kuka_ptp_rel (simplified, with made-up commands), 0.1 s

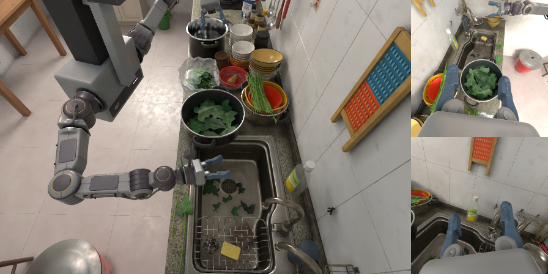R joints 77 68 104 97 3 -2 58, 566 -257 358, 86 51 -2, 46 -75 47, 72. L joints 155 64 70 89 69 -54 68, 382 255 510, 39 -73 -56, -92 -32 -22, 72. Torso joints 505. Base. Camera 610 -577 977, -17 54 -82, 95 30 0

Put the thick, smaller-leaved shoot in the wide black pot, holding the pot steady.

R: PTP_REL {A1 -7.24, A2 -5.87, A3 3.15, A4 -4.06, A5 -7.77, A6 8.40, A7 3.33}
L: PTP_REL {A1 0.01, A2 0.05, A3 0.03, A4 0.06, A5 0.05, A6 0.01, A7 0.01}
